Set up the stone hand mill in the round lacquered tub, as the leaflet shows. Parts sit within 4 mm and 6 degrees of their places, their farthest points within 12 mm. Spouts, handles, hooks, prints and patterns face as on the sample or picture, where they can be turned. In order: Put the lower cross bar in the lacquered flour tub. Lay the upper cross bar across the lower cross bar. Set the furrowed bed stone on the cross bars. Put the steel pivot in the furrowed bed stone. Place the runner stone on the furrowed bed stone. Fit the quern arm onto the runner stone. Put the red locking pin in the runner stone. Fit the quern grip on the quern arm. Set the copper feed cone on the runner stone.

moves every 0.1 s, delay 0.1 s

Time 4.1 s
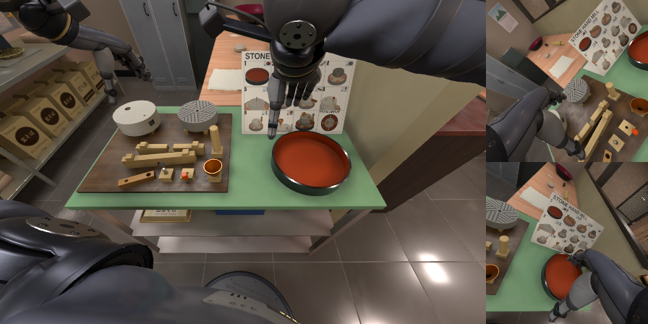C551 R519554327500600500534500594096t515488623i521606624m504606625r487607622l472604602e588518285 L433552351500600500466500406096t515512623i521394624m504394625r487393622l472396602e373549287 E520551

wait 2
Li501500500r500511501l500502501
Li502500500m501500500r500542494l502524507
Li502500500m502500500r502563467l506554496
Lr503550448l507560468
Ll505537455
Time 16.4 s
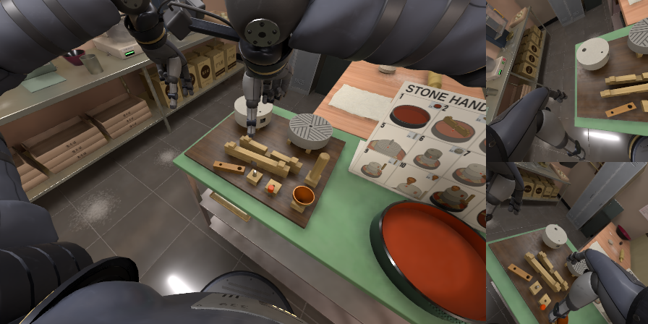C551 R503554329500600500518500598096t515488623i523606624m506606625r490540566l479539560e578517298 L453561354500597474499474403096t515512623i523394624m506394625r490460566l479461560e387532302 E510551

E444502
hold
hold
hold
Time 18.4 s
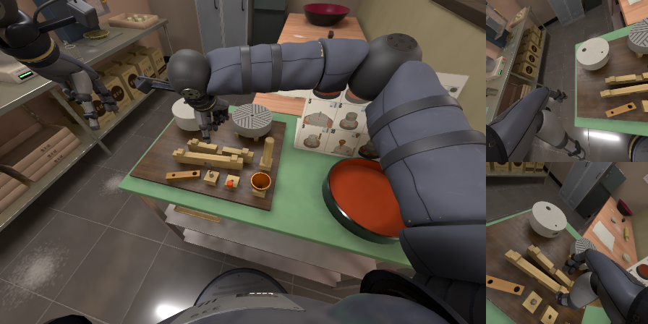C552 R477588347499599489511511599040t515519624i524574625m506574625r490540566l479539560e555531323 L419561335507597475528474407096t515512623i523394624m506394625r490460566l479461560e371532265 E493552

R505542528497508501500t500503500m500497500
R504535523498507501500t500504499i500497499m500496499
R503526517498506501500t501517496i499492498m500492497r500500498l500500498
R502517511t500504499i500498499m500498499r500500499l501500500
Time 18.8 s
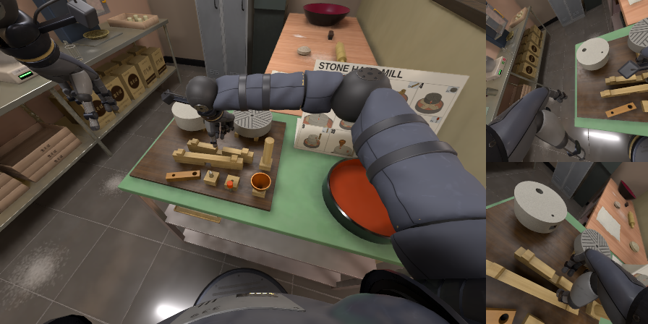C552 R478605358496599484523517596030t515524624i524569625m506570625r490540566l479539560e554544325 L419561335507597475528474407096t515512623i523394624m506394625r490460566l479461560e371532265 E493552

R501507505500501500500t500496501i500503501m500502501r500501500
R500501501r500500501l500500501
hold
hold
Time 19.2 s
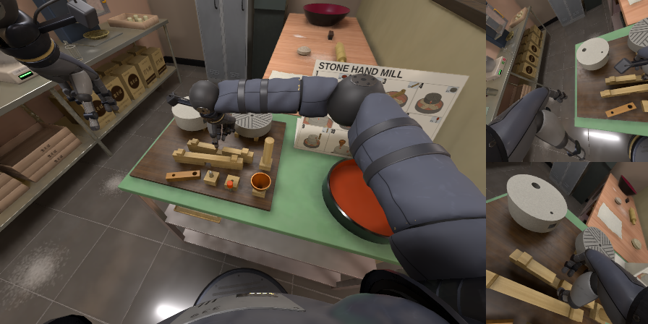C552 R479608360496598483525517595031t515524624i524570625m506570625r490540566l479539560e553547325 L419561335507597475528474407096t515512623i523394624m506394625r490460566l479461560e371532265 E493552

hold
hold
R500505500
R500511500
R500517500
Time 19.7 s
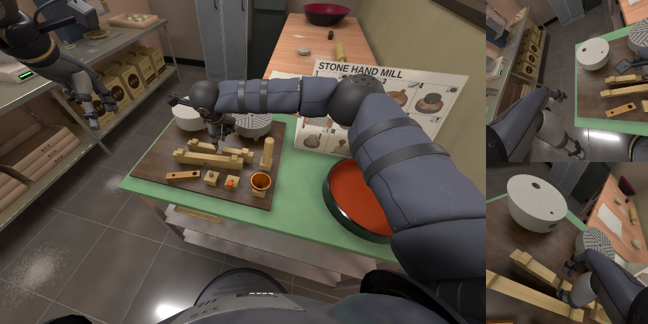C552 R479609360496599483524517595032t515524624i524570625m506570625r490540566l479539560e553547325 L419561335507597475528474407096t515512623i523394624m506394625r490460566l479461560e371532265 E493552

R500519500
R500520500
R500520500t500505500i500496500m500496500
R500517500i500495500m500495500
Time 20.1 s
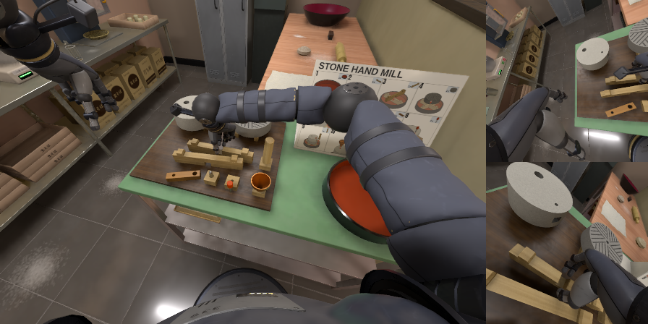C552 R479617360496598483524517595032t515524624i524570625m506570625r490540566l479539560e552552325 L419561335507597475528474407096t515512623i523394624m506394625r490460566l479461560e371532265 E493552

R500513500t500505500i500495500m500495500
R501507500t500504500i500495500m500495500
Rt500504500i500495500m500495500
Rt500501500i500499500m501500500
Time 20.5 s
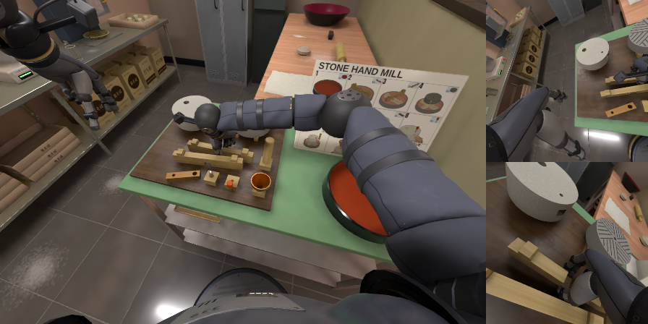C552 R479623360496598483524517595021t515528624i524565626m506565625r490540566l479539560e552555325 L419561335507597475528474407096t515512623i523394624m506394625r490460566l479461560e371532265 E493552

Rt500506498i500498499m500499499r500500499l500500499
Rt501512496i499496498m500496498r500500497l501500497
Rt501515496i499494498m499494498
R500500500i499493498m500494497r500500497l501501497
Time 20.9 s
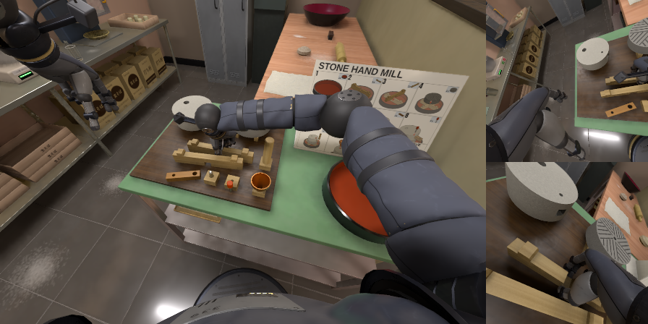C552 R479623360496599483524517595019t515529624i524564625m506564625r490540565l479539558e552555325 L419561335507597475528474407096t515512623i523394624m506394625r490460566l479461560e371532265 E493552

Rm500493497r500500497
Rr500500497l500500498
Rr500500497l500500498
R500499500
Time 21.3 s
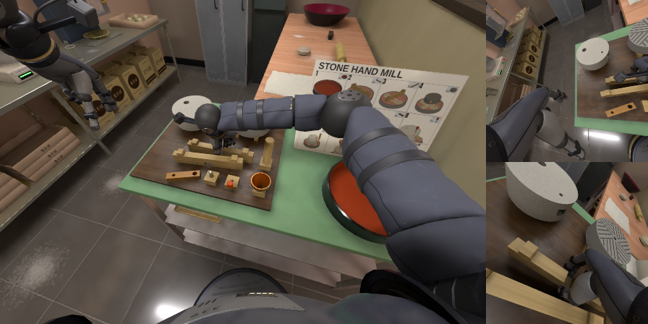C552 R479623360496599483525517595019t515530624i524564625m507564625r490540561l479540555e552555325 L419561335507597475528474407096t515512623i523394624m506394625r490460566l479461560e371532265 E493552

R500491500r500501497l500501498
R500481500
R500467500
R501455499r499501499l500501498
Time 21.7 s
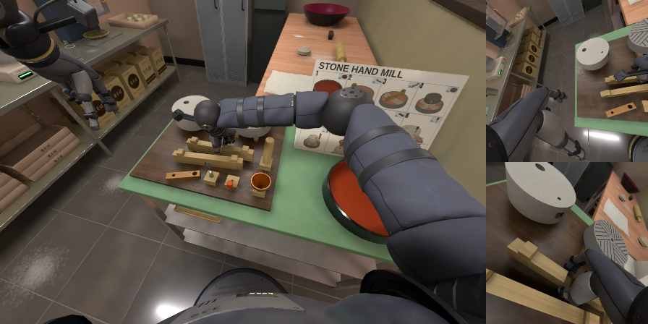C552 R479619360496599483524517595018t515530624i524564625m507564625r491540558l479541553e552553325 L419561335507597475528474408096t515512623i523394624m506394625r490460566l479461560e371532265 E493552

R503447499
R506445497
R517449493t502513496r500501499
R530455489
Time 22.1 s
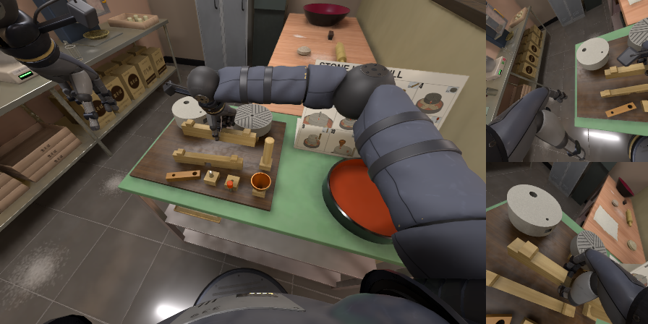C552 R480597360496599483524517595018t515530624i524564625m507564625r490541557l478541551e555541325 L419561335508597475528474408096t515512623i523394624m506394625r490460566l479461560e371532265 E493552

R541465486
R548476483
R552486481
R553492481
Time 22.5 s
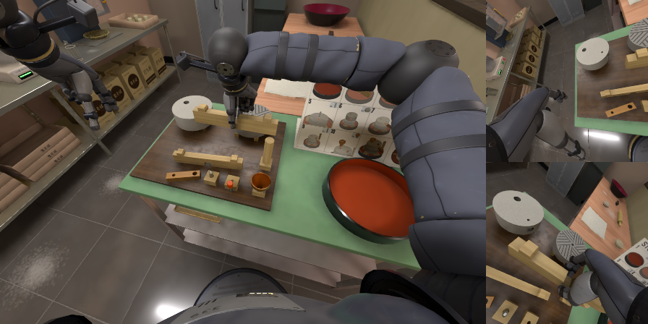C552 R494583355496599484525517595018t516530624i524564625m507564625r490542556l478542551e572533322 L419561335508597475528474408096t515512623i523394624m506394625r490460566l479461560e371532265 E493552

R553497480
R554501480
R554505481
R554507481
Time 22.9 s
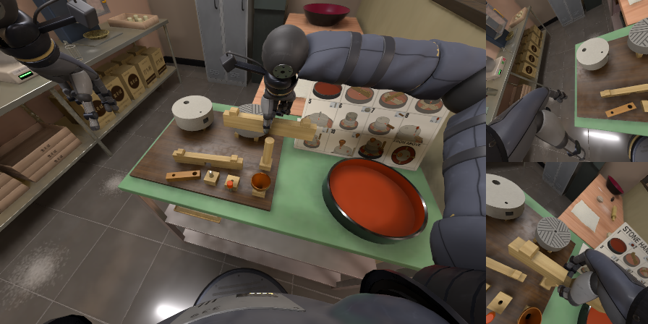C552 R520580345496599484524517595018t516530624i524564625m507564625r490542556l478542551e596533313 L419561335508597475528474408096t515512623i523394624m506394625r490460566l479461560e371532265 E493552

R553509480
R552511480
R552513481499499500500
R552514481
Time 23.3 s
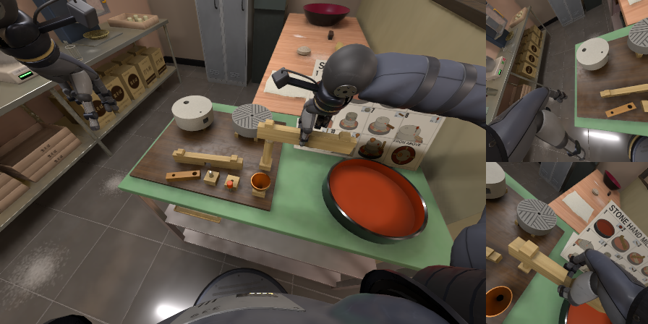C552 R544584336495599484524517595018t516530624i524564625m507564625r490542556l478542551e617539296 L419561335508597475528474408096t515512623i523394624m506394625r490460566l479461560e371532265 E493552

R551516481
R550517481500500499500
R550519482
R550520482
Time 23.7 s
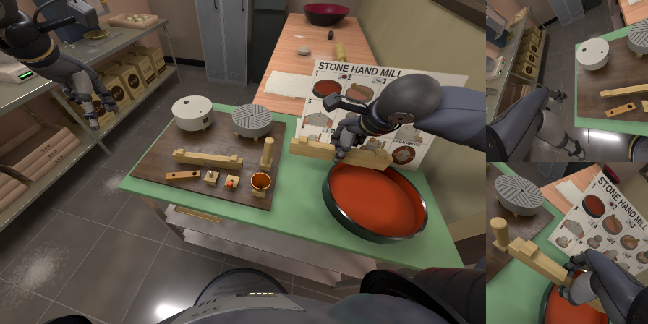C552 R567591328496598483524517596018t516530624i524564625m507564625r490542556l478542551e633547271 L419561335508597475528474408096t515512623i523394624m506394625r490460566l479461560e371532265 E493552

R549522482
R547524482e504510439
R543526484e500510447
R536526487e498506458
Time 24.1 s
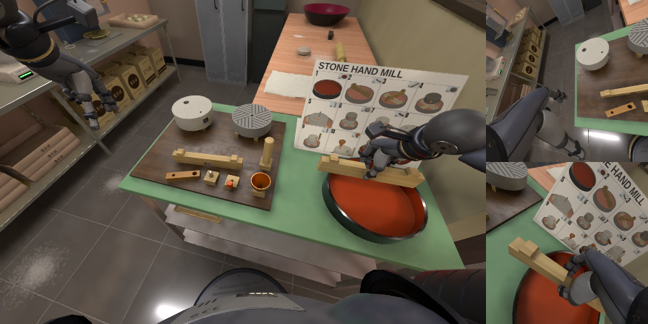C552 R588601320496598483523518596018t516530624i524564625m507564625r490542556l478542551e638551243 L419561335508597475528474408096t515512623i523394624m506394625r490460566l479461560e371532265 E493552

R524523491e498500473
R513518495
R505509499
R501502500
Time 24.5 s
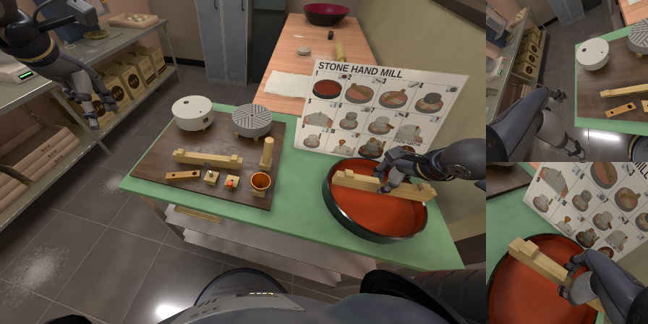C552 R600611316496598483523518596018t516530624i524564625m507564625r490542556l478542551e637552231 L419561335507597475528474407096t515512623i523394624m506394625r490460566l479461560e371532265 E493552

R500499500500499500500
hold
hold
R499500500
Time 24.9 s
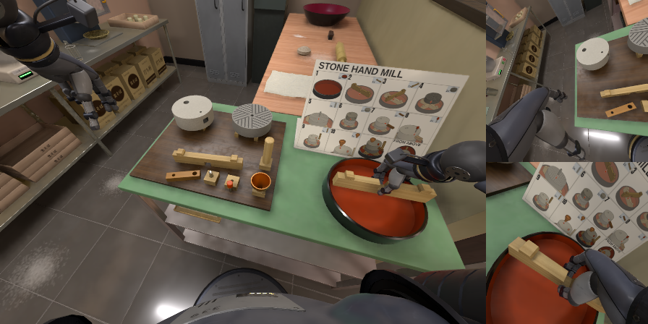C552 R600612316496598483523518596018t516530624i524564625m507564625r490542556l478542551e637552230 L419561335507597475528474407096t515512623i523394624m506394625r490460566l479461560e371532265 E493552

hold
hold
hold
R500504500503500500500
R500509500505499501500
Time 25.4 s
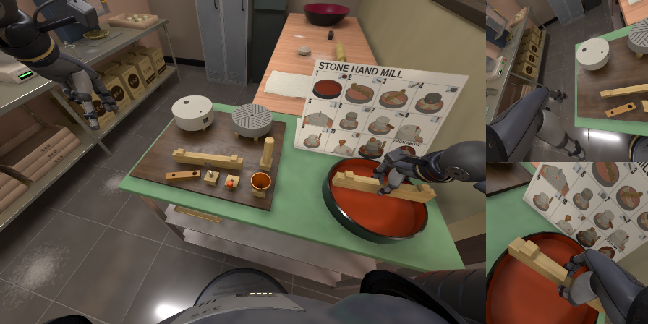C552 R600612316496598483523518596018t516530624i524564625m507564625r490542556l478542551e637552230 L419561335507597475528474407096t515512623i523394624m506394625r490460566l479461560e371532265 E493552

R501512499
R500513499
R500515500
R500515500
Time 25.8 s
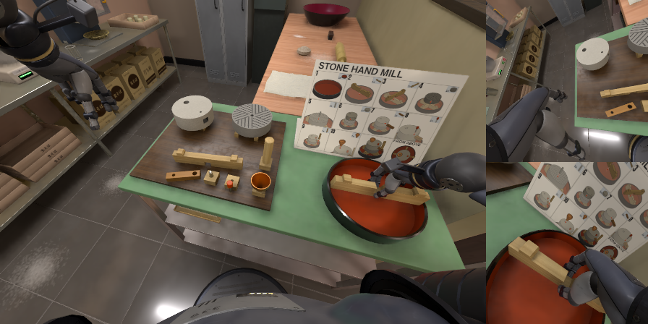C552 R600617316495599487522514597018t516530624i524564625m507564625r490542556l478542551e636552229 L419561335507597475528474407096t515512623i523394624m506394625r490460566l479461560e371532265 E493552

R500513500
R500511500
R500507500
hold
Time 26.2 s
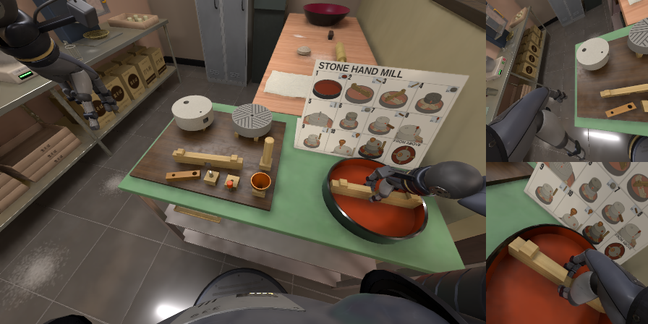C552 R600623316495599487522514597018t516530624i524564625m507564625r490542556l478542551e637551230 L419561335507597475528474407096t515512623i523394624m506394625r490460566l479461560e371532265 E493552

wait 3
R500500500t500507498i500497499m499497499
Rt500501500i500499500m500499500
R500499500t500499500i500502500m500502500
Rt500498500i500503500m500503500
R500499500t500497500i500504500m500504500
Rt500494500i500506500m500505500r500499502l500499501
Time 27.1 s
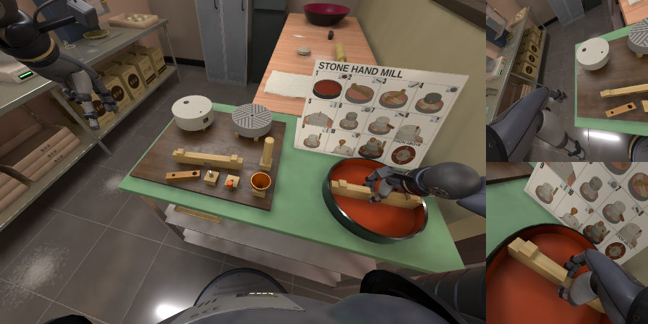C552 R600623316495599487522514597023t516528624i524566625m506565625r490542556l478542551e637551231 L419561335507597475528474408096t515512623i523394624m506394625r490460566l479461560e371532265 E493552

Rm500505500l501497503
Rr500499506l500498505
R500498500r500499504
R500491500l500500502
